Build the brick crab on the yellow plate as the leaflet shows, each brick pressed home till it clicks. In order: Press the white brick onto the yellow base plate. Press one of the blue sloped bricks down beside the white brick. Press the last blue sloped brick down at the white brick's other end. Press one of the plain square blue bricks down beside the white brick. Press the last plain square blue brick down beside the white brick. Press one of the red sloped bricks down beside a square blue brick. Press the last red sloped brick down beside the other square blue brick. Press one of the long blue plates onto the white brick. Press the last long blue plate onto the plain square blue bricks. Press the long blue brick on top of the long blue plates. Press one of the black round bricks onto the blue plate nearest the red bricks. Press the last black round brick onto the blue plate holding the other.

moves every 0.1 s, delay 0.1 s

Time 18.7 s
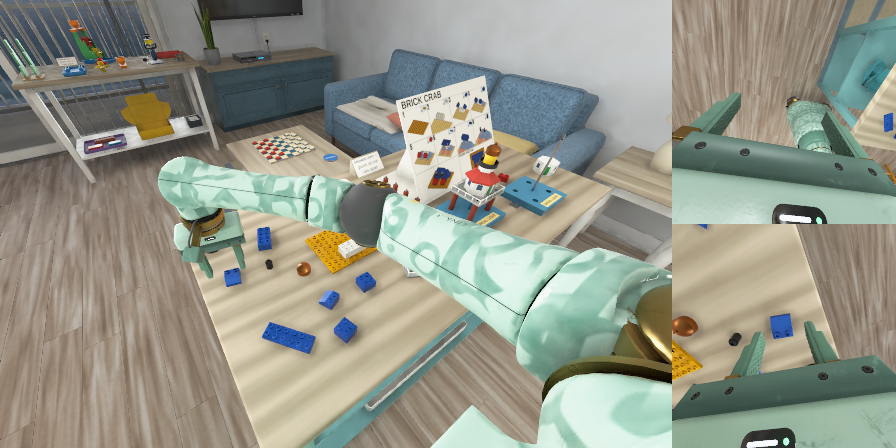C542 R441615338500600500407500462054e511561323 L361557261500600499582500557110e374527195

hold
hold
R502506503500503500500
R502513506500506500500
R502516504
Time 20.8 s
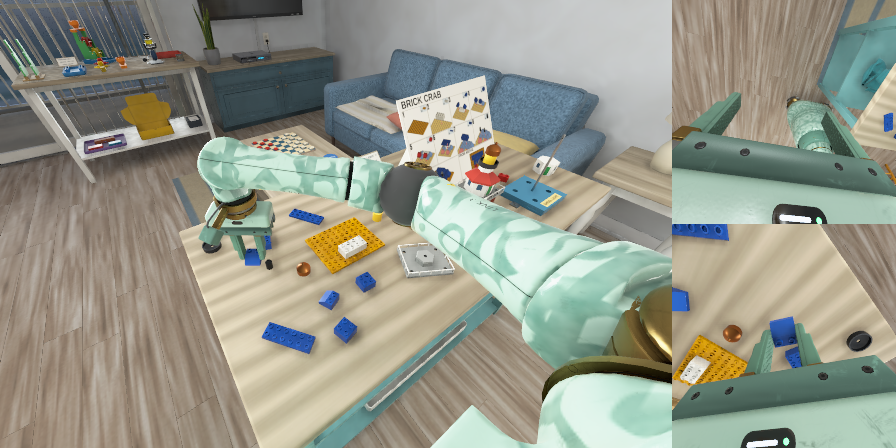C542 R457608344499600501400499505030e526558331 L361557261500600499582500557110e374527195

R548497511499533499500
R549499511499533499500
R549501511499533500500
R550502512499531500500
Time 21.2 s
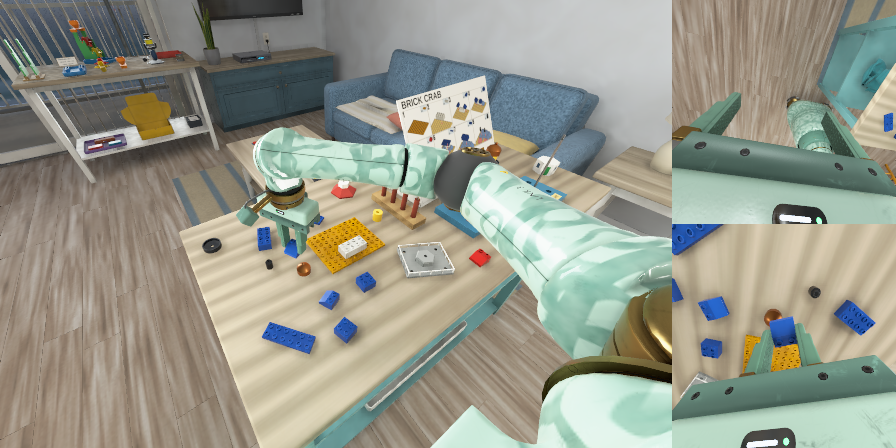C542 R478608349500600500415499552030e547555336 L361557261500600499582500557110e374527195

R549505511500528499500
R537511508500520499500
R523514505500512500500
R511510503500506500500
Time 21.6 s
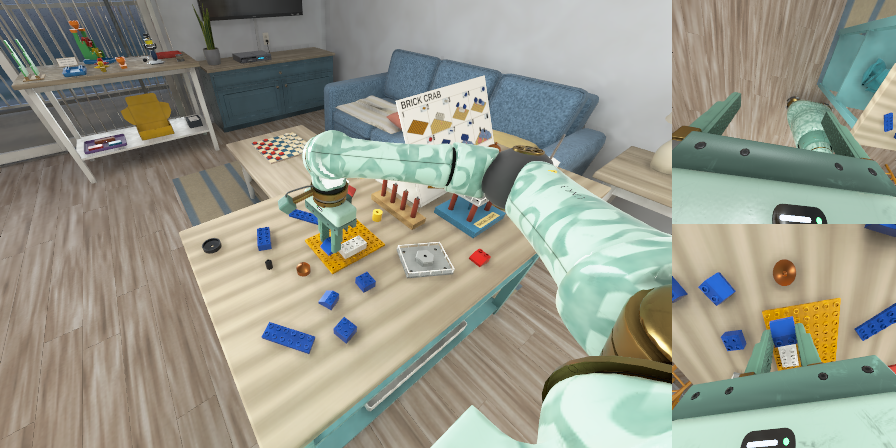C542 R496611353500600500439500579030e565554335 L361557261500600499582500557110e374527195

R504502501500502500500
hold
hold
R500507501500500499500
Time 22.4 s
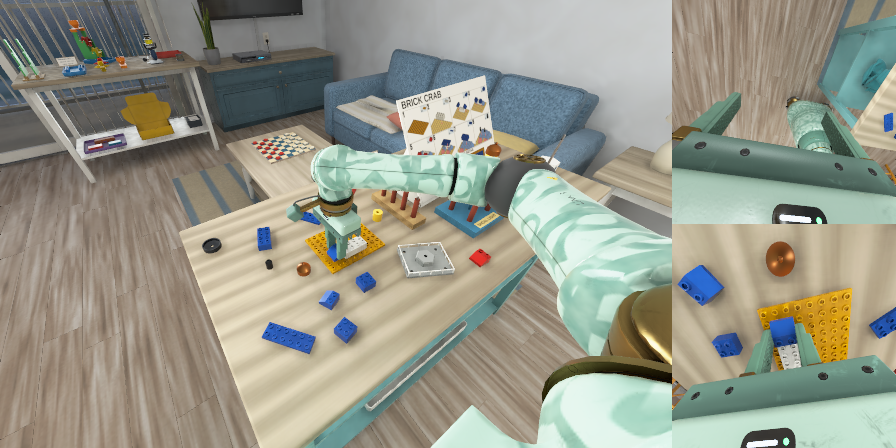C542 R498618354501600500442501582030e567557334 L361557261500600499582500557110e374527195

R501504500
R500502500
R500502500
R500507499
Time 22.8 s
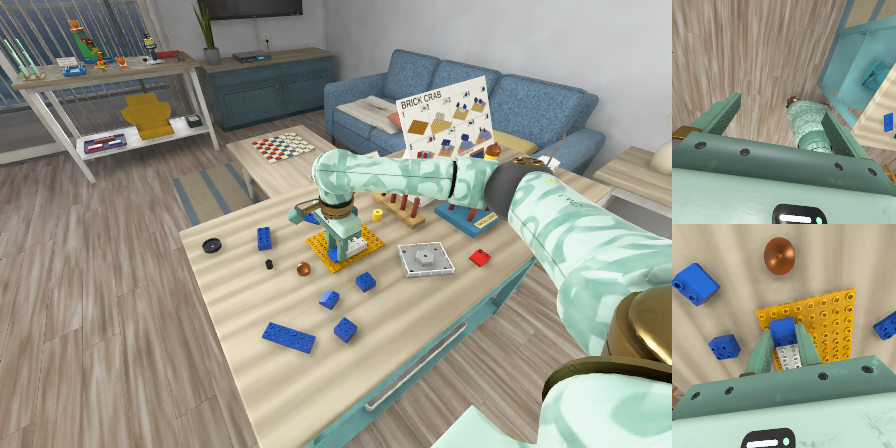C542 R499620355501600500442501582030e567558333 L361557261500600499582500557110e374527195

R500511499
R500510499
hold
hold
R501505499
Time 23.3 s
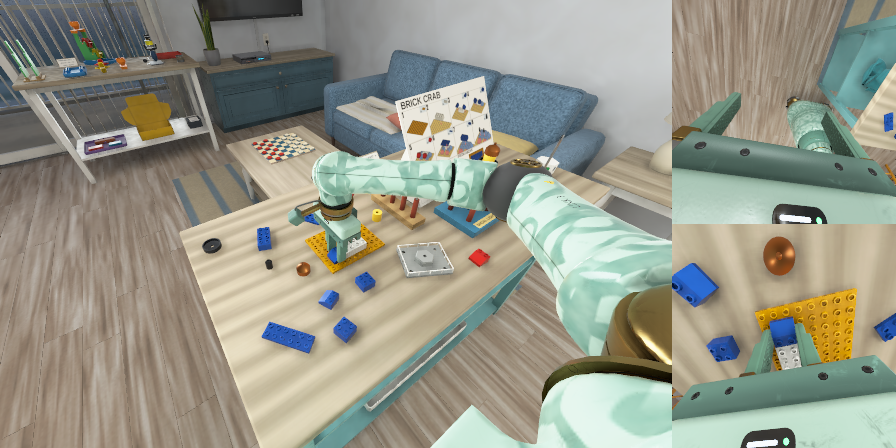C542 R498621355501600500442500582030e567558334 L361557261500600499582500557110e374528196

R501501499500500499514
R500499499
R500499499500500500500
R500497500
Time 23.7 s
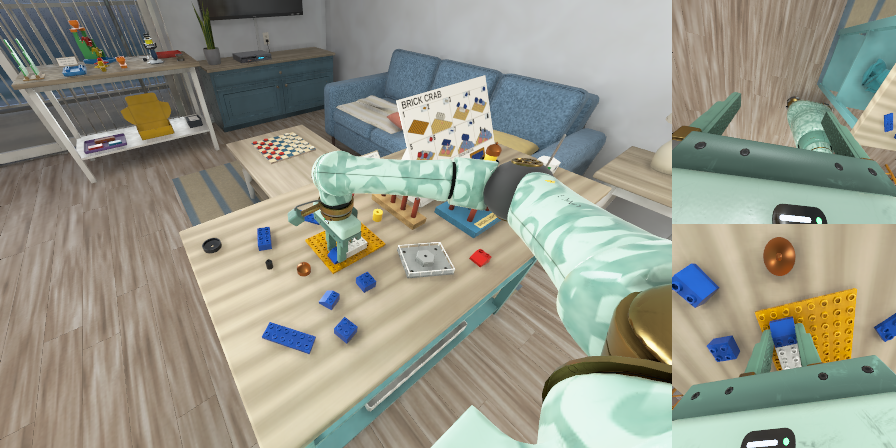C542 R499620354501600500442501582030e567558333 L361557261500600499582500557110e374527195

R501495500
R500488500
R500480498500502500510
R499473489500511500500
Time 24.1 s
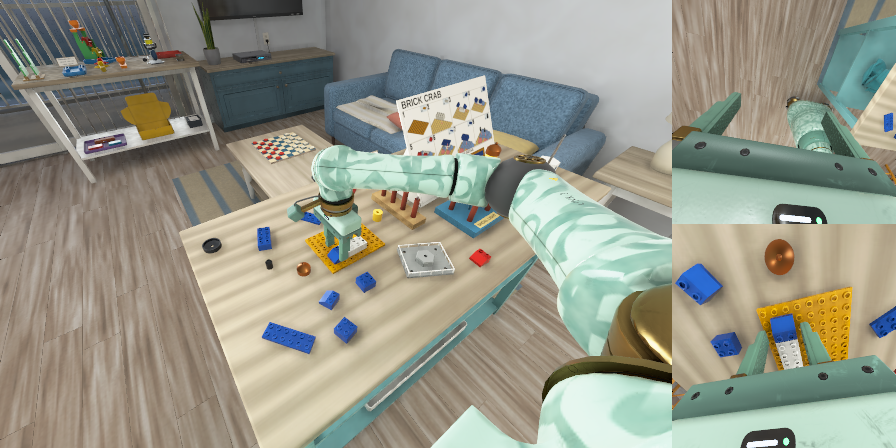C542 R499616355501600500443501582054e567557334 L361557261500600499582500557110e374527195

R497471480500521500500
R496479472500529500500
R495490466500535500500
R494498464500537500500
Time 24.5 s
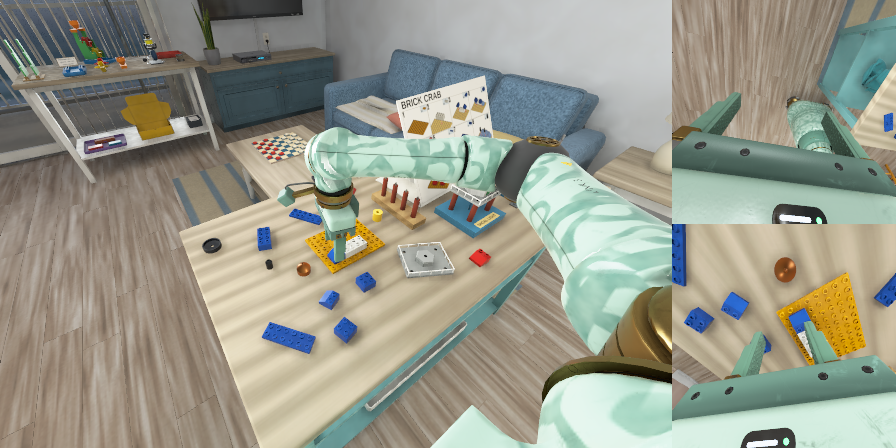C542 R497607345501600500475500597054e569550335 L361557261500600499582500557110e374527195

R494502464500537501500
R495508464500536501500
R495513467499534501500
R497517480499524500500
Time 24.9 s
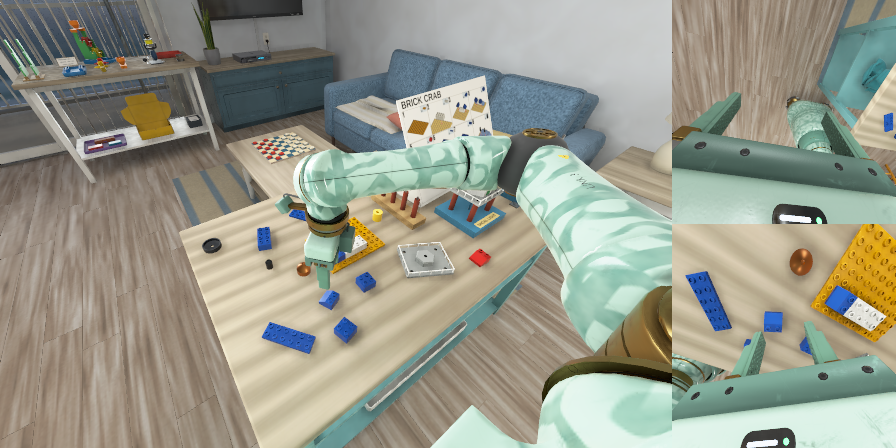C542 R495609329500600501530499596054e567548335 L361557261500600499582500557110e374527195

R499518492500513500500
R500512498
R501503499499501500500
hold
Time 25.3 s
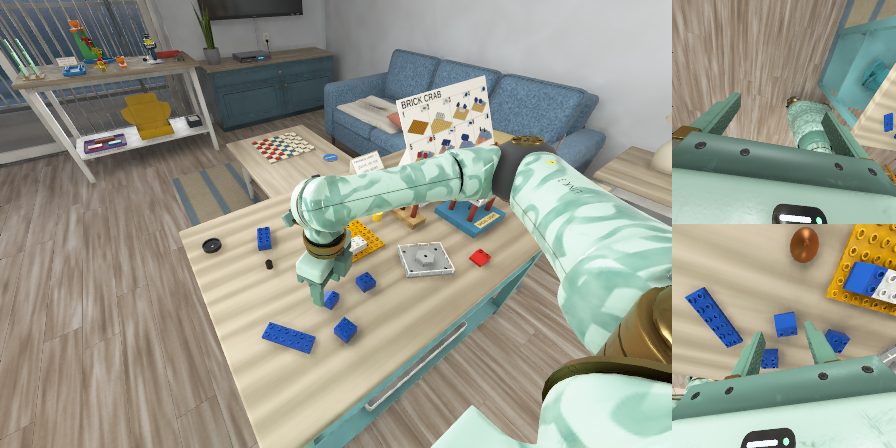C542 R494615326501600500546499589054e565550335 L361557261500600499582500557110e374527195

hold
R502506501500503501500
R503513501501505501500
R503516500
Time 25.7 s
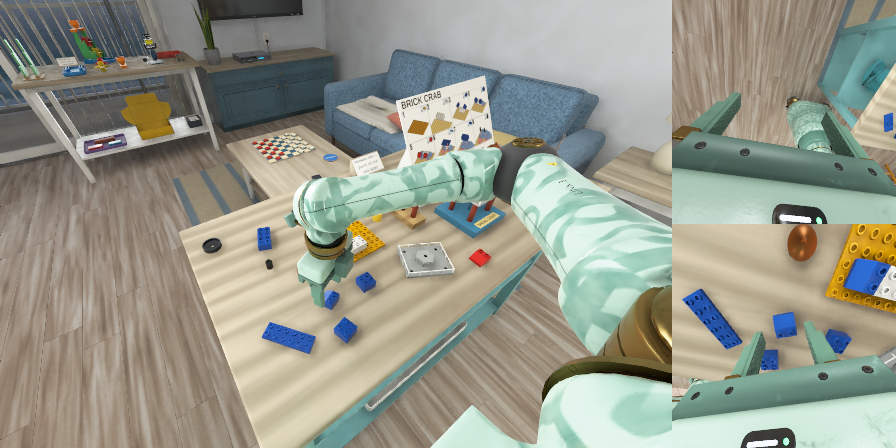C542 R495617326500600500549500587054e566551335 L361557261500600499582500557110e374527195

R501516499500501500460
R500511500500500500460
R500505500500500500460
R500503500500500500490
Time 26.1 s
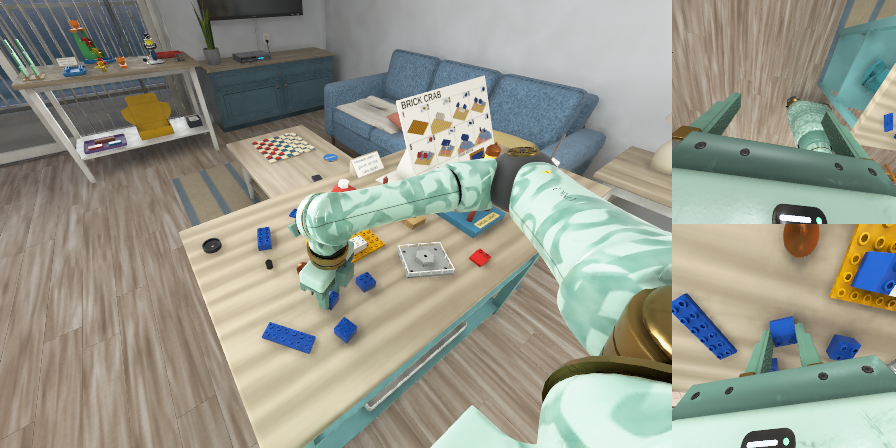C542 R495622326500600500551500586030e566554335 L361557261500600499582500557110e374527195

R500503500500500500490
R500503500500500500490
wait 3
R501491500500502500500
R502480502500507500500
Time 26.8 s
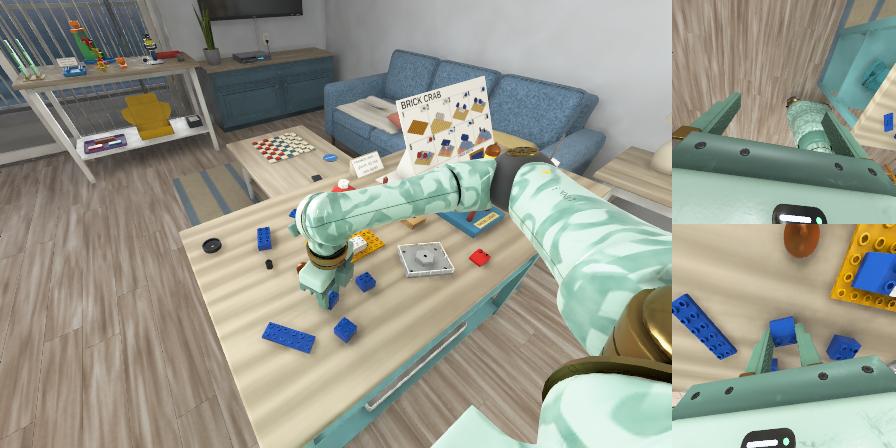C542 R495622326500600500551500586030e566554335 L361557261500600499582500557110e374527195

R507472511500519500500
R512470520500531500500
R516478526500538501500
R517488529500540500500
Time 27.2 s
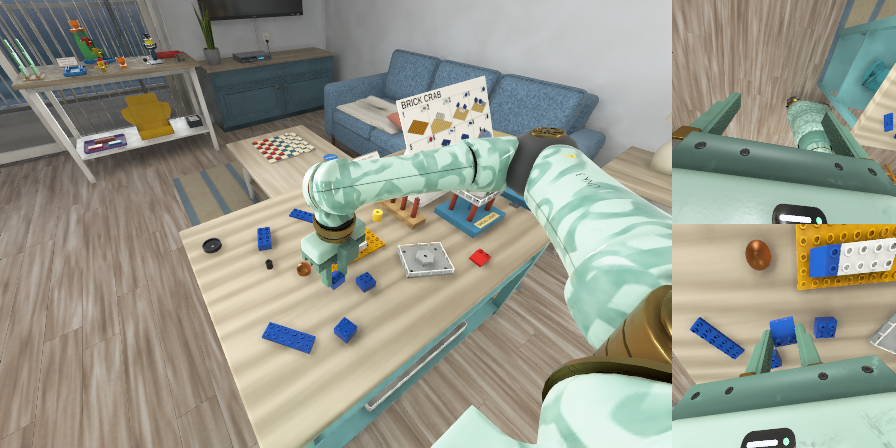C542 R499610332500600500578500563030e570547335 L361557261500600499582500557110e374527195

R517493530500540500500
R517495529500541500500
R517498528500541500500
R516499529501541501500
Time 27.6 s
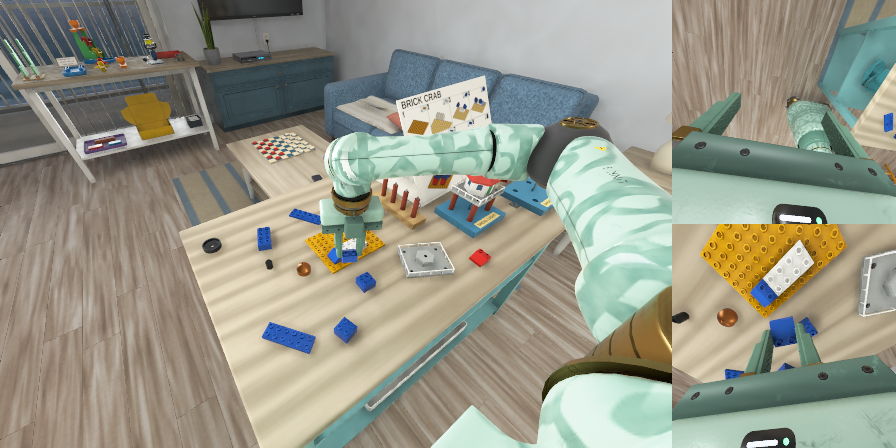C542 R506607346500600500600500505030e576543333 L361557261500600499582500557110e374527195

R517500530501541501500
R518501530500540500500
R519502532500539500500
R518505532501537500500
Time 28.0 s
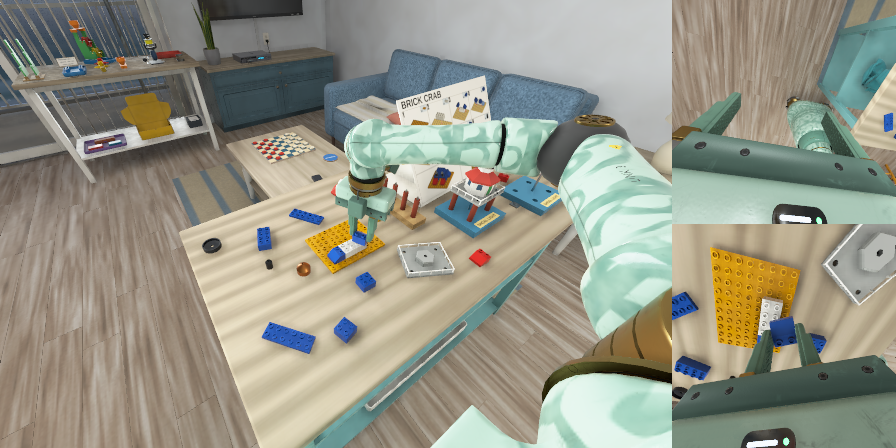C542 R514608359500600499583500445030e580542332 L361557261500600499582500557110e374527195

R514510524501527500500
R509514514501517500500
R504509505501508500500
hold
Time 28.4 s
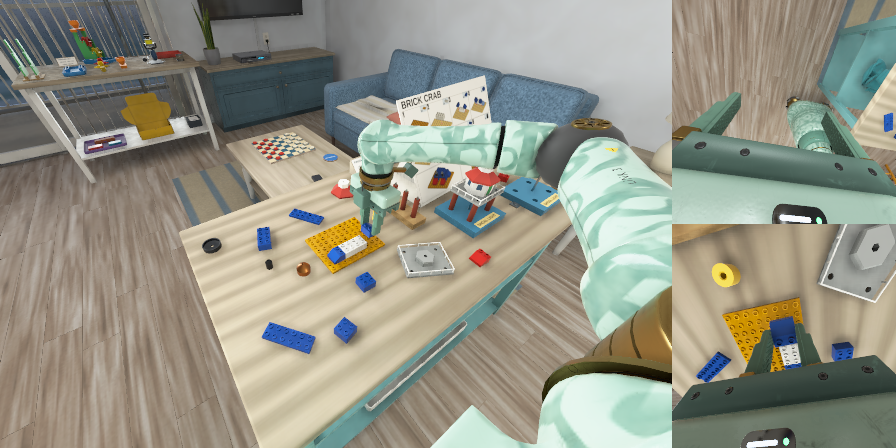C542 R519613369500600500558500418030e580543332 L361557261500600499582500557110e374527195

R500500499
R500500500
hold
R500501499
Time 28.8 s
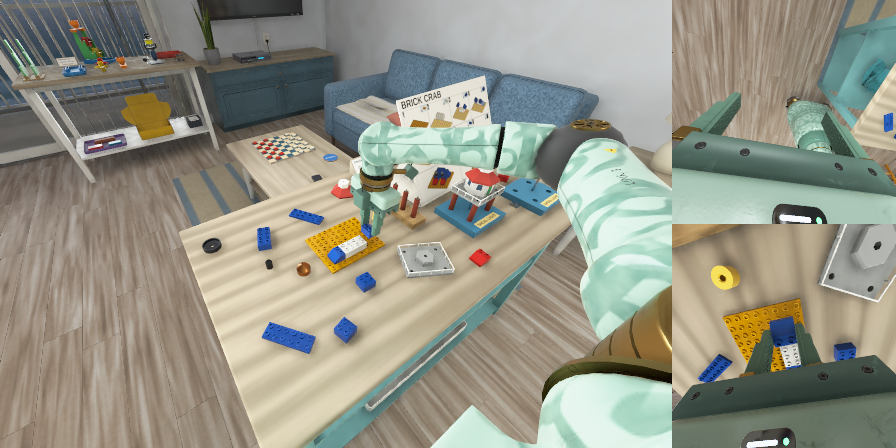C542 R519613369500600501557500418030e580543332 L361557261500600499582500557110e374527195

R499507499
R498513500499499501500
R498513499
R498510498500500500500
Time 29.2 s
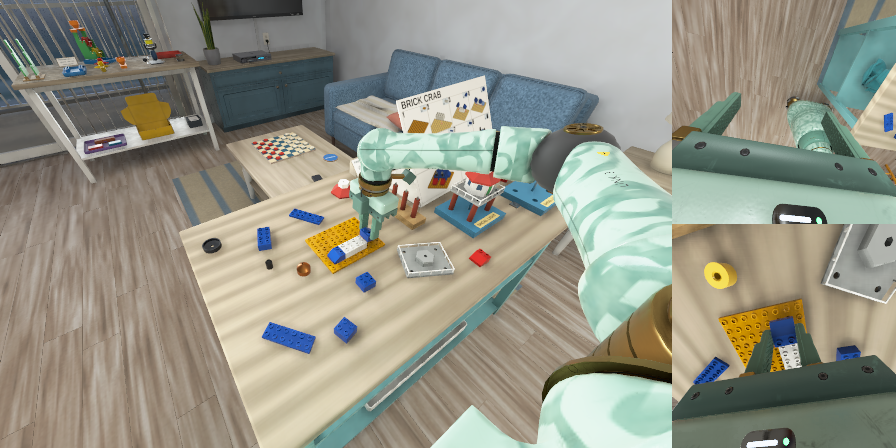C542 R518617369500600499558500419030e579545332 L361557261500600499582500557110e374527195

R499506499
R500503499
R500502499
R500504500
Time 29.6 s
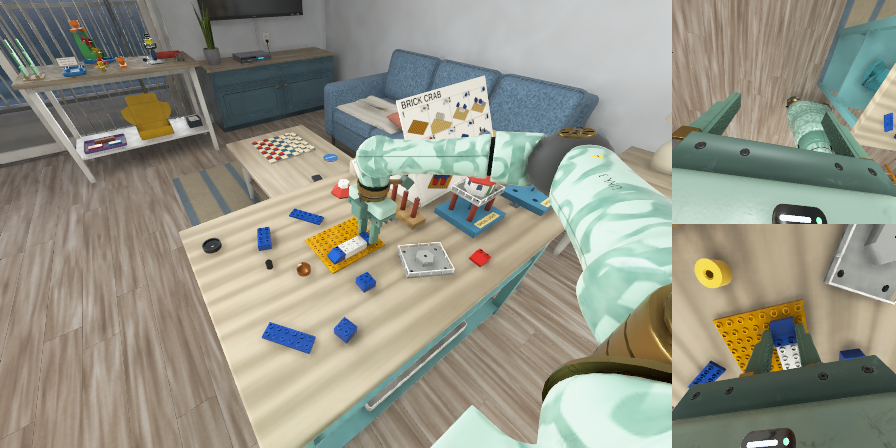C542 R518619368500600500558500419030e578546332 L361557261500600499582500557110e374527195

R500508500
R500512500
R500511500
hold
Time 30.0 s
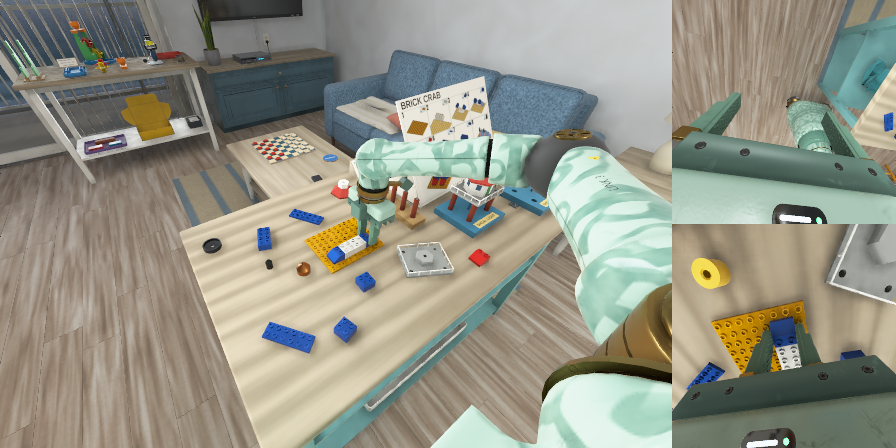C542 R517621369500600500558500418030e577547333 L361557261500600499582500557110e374528196

hold
R501505500
R501501500500500500514
R500499500
R500498499
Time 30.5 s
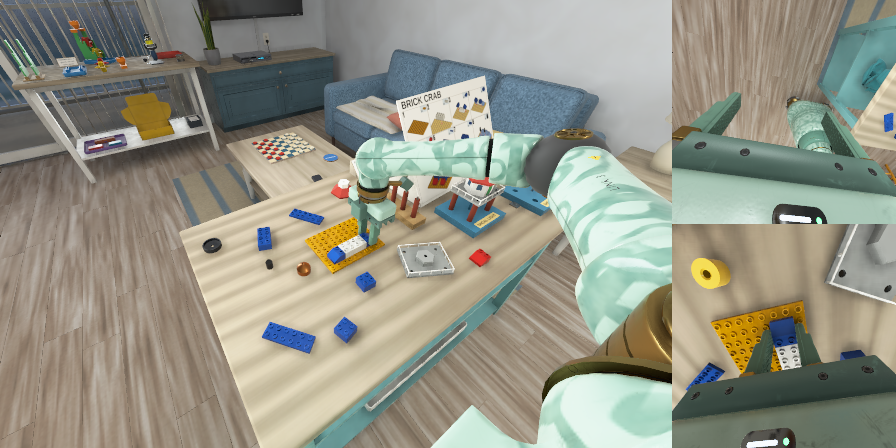C542 R518620368500600499558499418035e578547332 L361557261500600499582500557110e374527195

R500496499
R500495500
R500489500
R500481497500498500510
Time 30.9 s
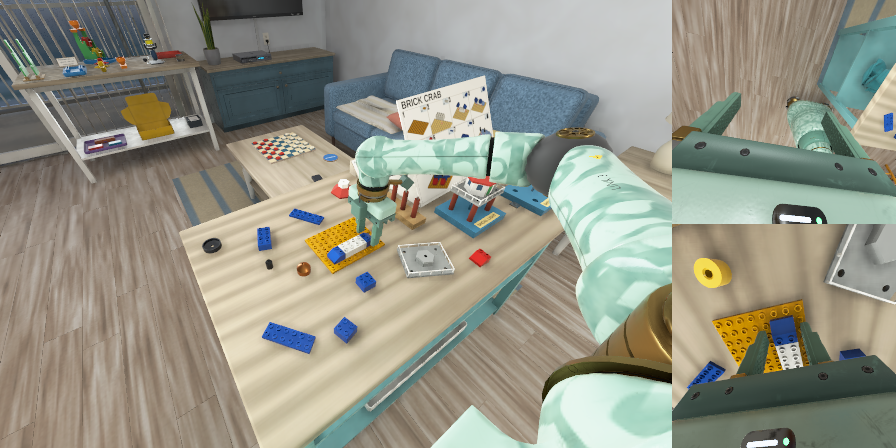C542 R518619368500600499558500418044e578546332 L361557261500600499582500557110e374527195

R497474487500491500500
R494473475500482500500
R492480466501473500500
R490490461500467500500
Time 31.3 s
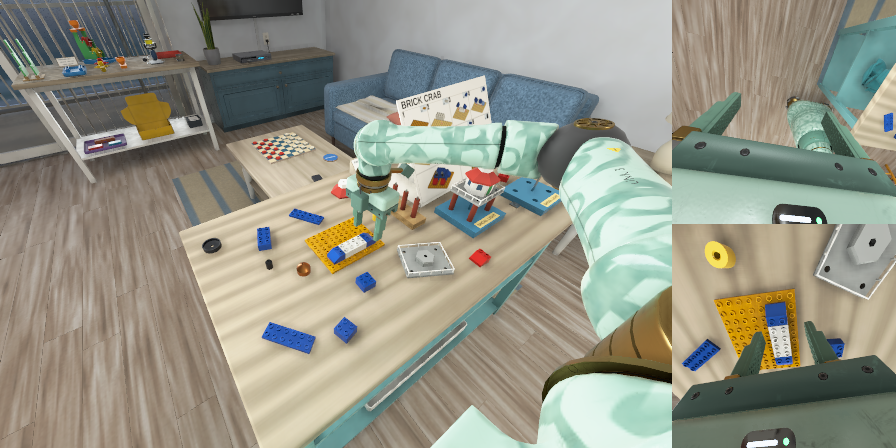C542 R516609363500600500569500428054e581542331 L361557261500600499582500557110e374527195

R490496460500465500500
R490498461499464499500
R491499462499463499500e498499501
R490500462500463500500e495498502
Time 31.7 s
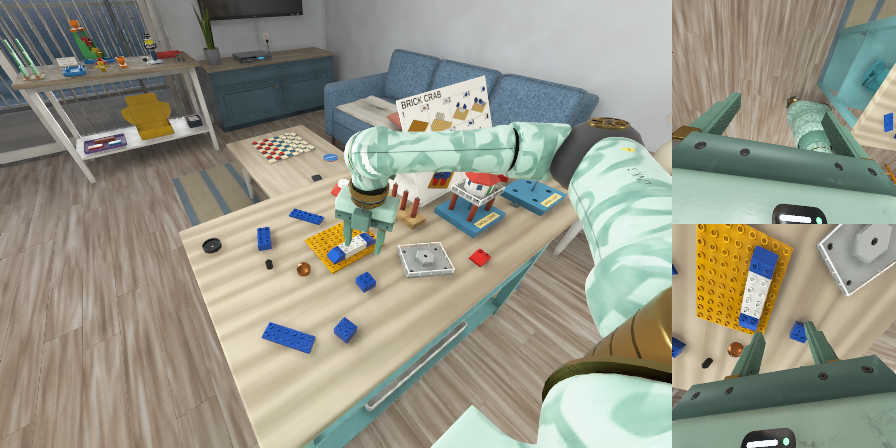C542 R512606346500600500596500472054e583542331 L361557261500600499582500557110e374527195

R490500463500463500500e493501503
R491501463500463499500
R491502462499464499500
R490504460499465500500
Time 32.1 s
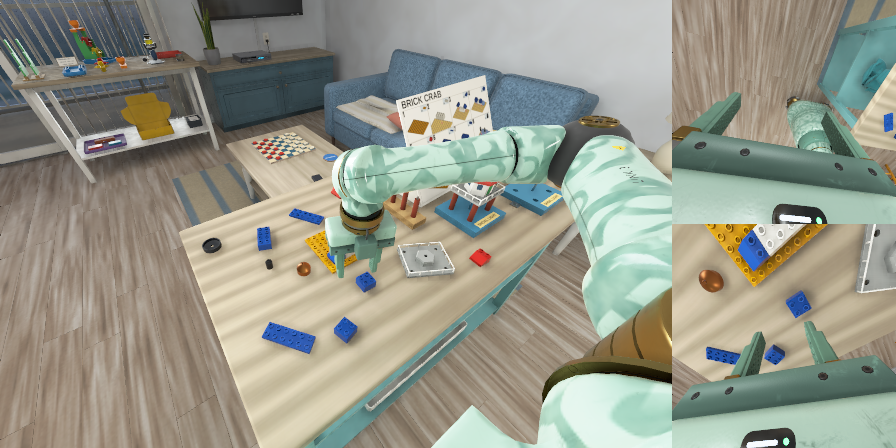C542 R508606329500600501596500529054e580542332 L361557261500600499582500557110e374527195

R490508460500467500500
R490512462500470500500
R494516475499479500500
R498517488499489500500
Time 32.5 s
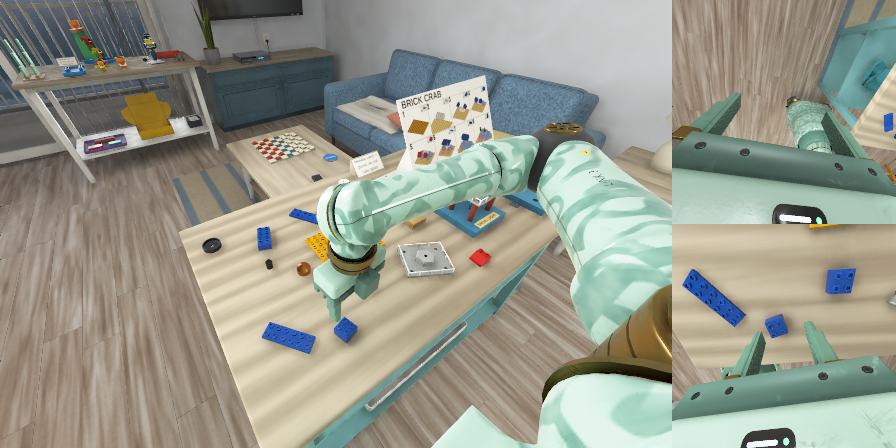C542 R504610312500600501569500572054e572546334 L361557261500600499582500557110e374527195

R500511496500496500500
hold
R500500500500500500500
hold
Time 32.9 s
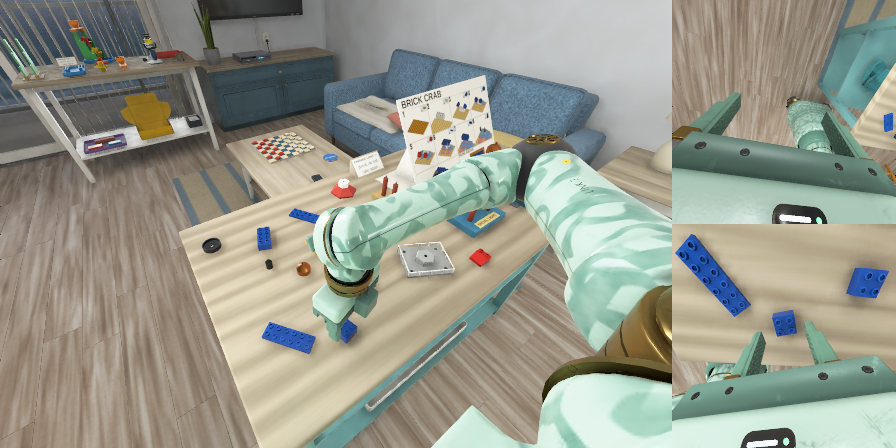C542 R503614309500600500561500579054e570549334 L361557261500600499582500557110e374527195

hold
R501505501500502500500
R501511501500504500500
R501515500
R501516500500501500460
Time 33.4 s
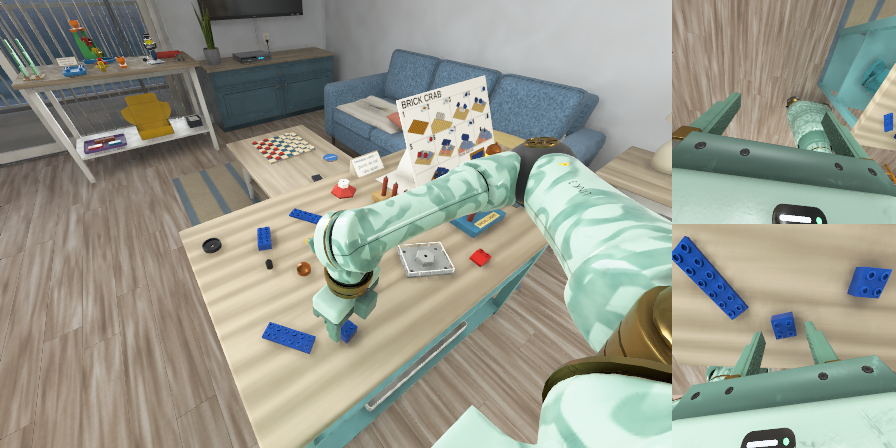C542 R503617309500600500563500577054e571551334 L361557261500600499582500557110e374527195

R501511500500500500460
R500505500500500500460
R500502500500500500469
hold
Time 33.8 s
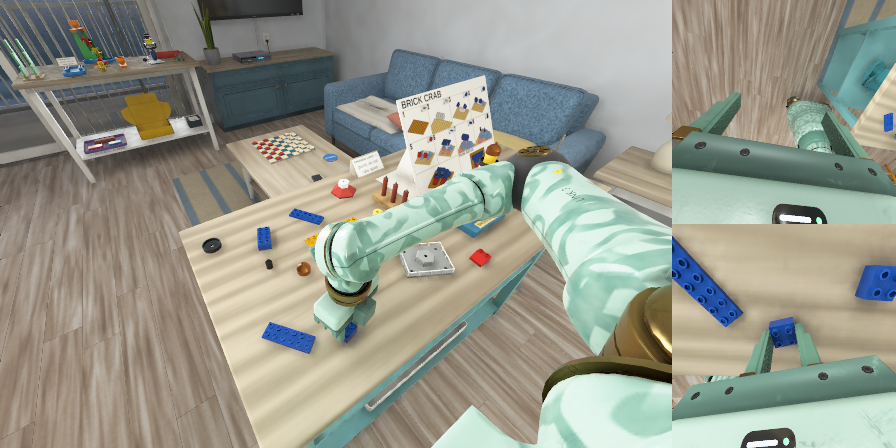C542 R503622309500600500564500577030e570554334 L361557261500600499582500557110e374527195

hold
hold
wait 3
R501488501
R501474505500501500500
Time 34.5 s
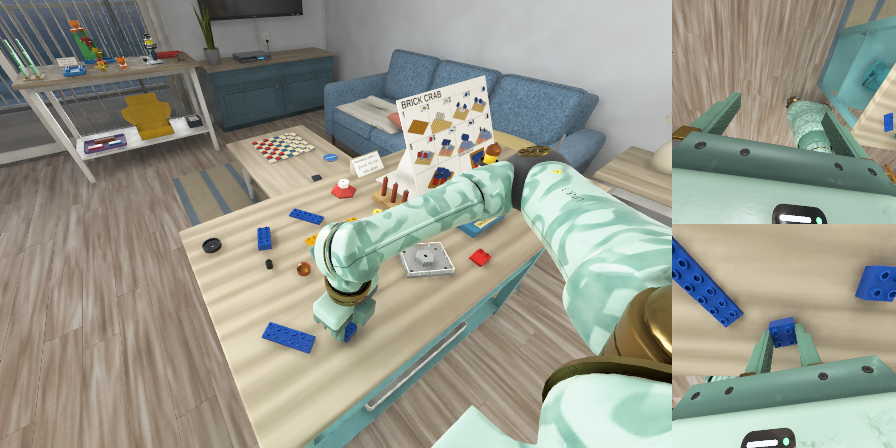C542 R504621309500600500564500577030e570553334 L361557261500600499582500557110e374527195

R503469521500503500500
R505473538500504500500
R506481548500506500500
R506489553500507500500
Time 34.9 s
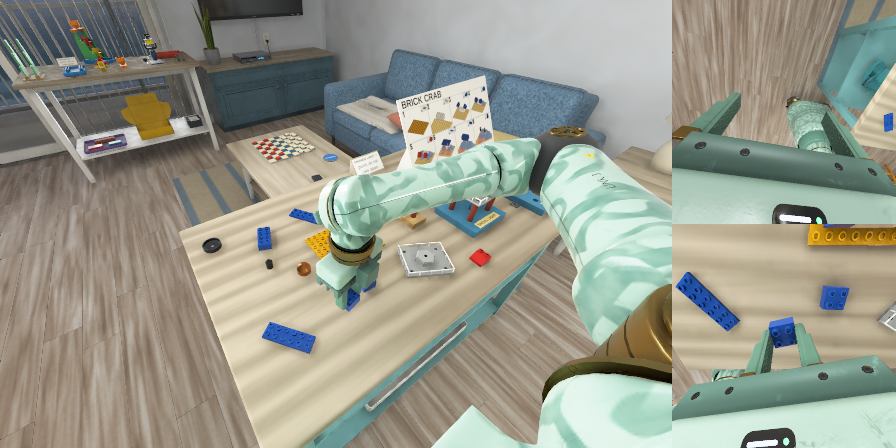C542 R505609321500600500568500574030e575546333 L361557261500600499582500557110e374527195

R506495554501507500500
R506497553501507500500
R506499553501506500500
R506500554501506500500
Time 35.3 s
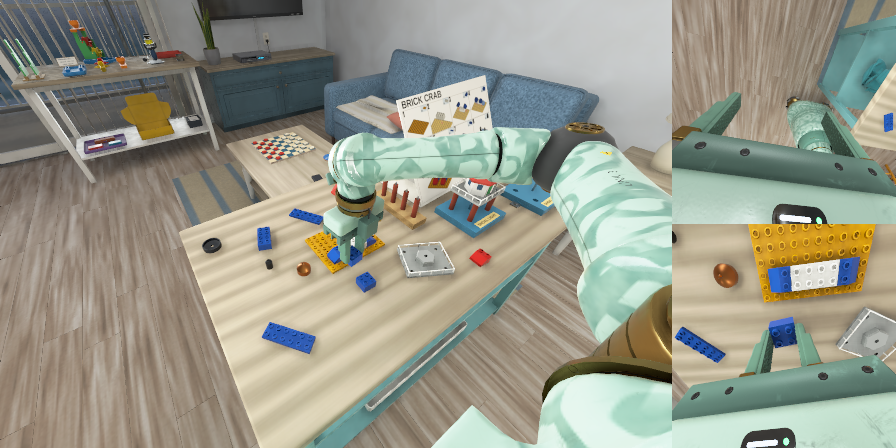C542 R507607345500600499575500566030e578545332 L361557261500600499582500557110e374527195

R506502554501506500500
R506505551501506500500
R504511539501504500500
R503515525501502500500
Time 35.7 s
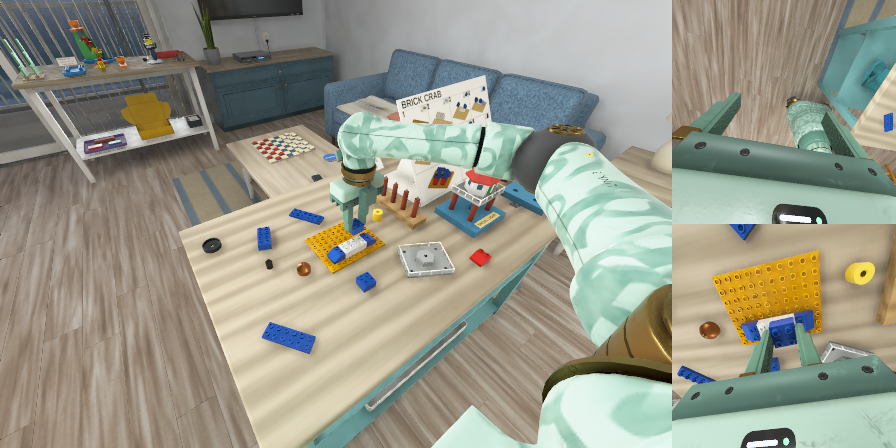C542 R509609368500600499581501559030e573546334 L361557261500600499582500557110e374527195

R501510512
R500504503501501500500
hold
hold
